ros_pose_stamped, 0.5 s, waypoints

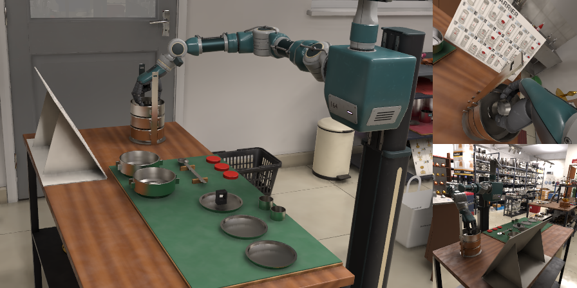R 481 -621 142, 1 0 -100, 99 -13 1, 35, tips 15 22 124, 24 71 125, 6 73 125, -10 42 56, -22 42 51. Base. Camera 1129 1317 737, -41 -85 -34, -91 41 5
pose: {position: {x: 0.4808, y: -0.6207, z: 0.1420}, orientation: {x: 0.752, y: 0.659, z: 0.001, w: 0.004}}
gripper: {position: 0.0347}
thumb: {thumb_x: 0.0155, thumb_y: 0.0222, thumb_z: 0.1242}
index: {index_x: 0.0239, index_y: 0.0712, index_z: 0.1251}
middle: {middle_x: 0.0061, middle_y: 0.0727, middle_z: 0.1250}
ring: {ring_x: -0.0104, ring_y: 0.0421, ring_z: 0.0564}
little: {little_x: -0.0218, little_y: 0.0415, little_z: 0.0512}
base: {forward: 0.0000, left: 0.0000, turn_left: 0.000}

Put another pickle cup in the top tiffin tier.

pose: {position: {x: 0.4806, y: -0.6201, z: 0.1261}, orientation: {x: 0.752, y: 0.659, z: 0.000, w: 0.003}}
gripper: {position: 0.0198}
thumb: {thumb_x: 0.0165, thumb_y: 0.0342, thumb_z: 0.1212}
index: {index_x: 0.0228, index_y: 0.0652, index_z: 0.1241}
middle: {middle_x: 0.0061, middle_y: 0.0657, middle_z: 0.1230}
ring: {ring_x: -0.0104, ring_y: 0.0431, ring_z: 0.0554}
little: {little_x: -0.0211, little_y: 0.0407, little_z: 0.0518}
base: {forward: 0.0000, left: -0.0001, turn_left: 0.000}
